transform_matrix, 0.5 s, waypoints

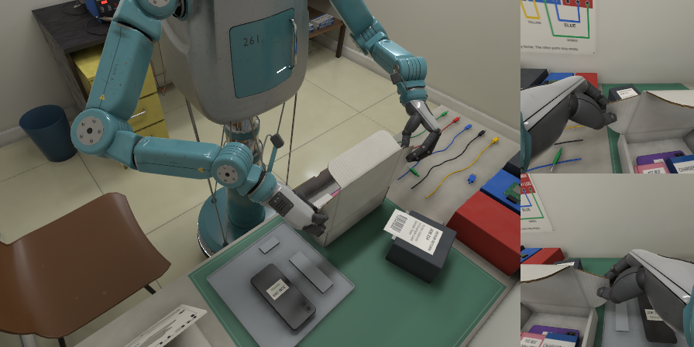R 521 -156 162, 14 69 -71, 98 -20 0, 1, tips 15 37 124, 21 52 125, 4 54 126. L 517 152 160, 16 -69 -71, -97 -22 0, 0, tips 15 -40 124, 21 -52 124, 4 -54 126. Base. Camera 783 -513 749, -55 41 -73, 61 80 0
right matrix: 0.141 0.980 0.141 0.521 0.693 -0.199 0.693 -0.156 0.707 0.000 -0.707 0.162; gripper: 0.001; thumb: 0.015 0.037 0.124; index: 0.021 0.052 0.125; middle: 0.004 0.054 0.126
left matrix: 0.160 -0.975 0.157 0.517 -0.689 -0.224 -0.689 0.152 0.707 0.003 -0.707 0.160; gripper: 0.000; thumb: 0.015 -0.040 0.124; index: 0.021 -0.052 0.124; middle: 0.004 -0.054 0.126
base: 0.000 0.000 0.000

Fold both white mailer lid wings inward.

right matrix: 0.228 0.947 0.227 0.516 0.670 -0.322 0.669 -0.155 0.707 0.000 -0.707 0.161; gripper: 0.000; thumb: 0.017 0.058 0.116; index: 0.020 0.042 0.120; middle: 0.005 0.045 0.122
left matrix: 0.243 -0.940 0.240 0.512 -0.664 -0.342 -0.665 0.151 0.707 0.003 -0.707 0.160; thumb: 0.017 -0.058 0.117; index: 0.020 -0.042 0.120; middle: 0.005 -0.047 0.122
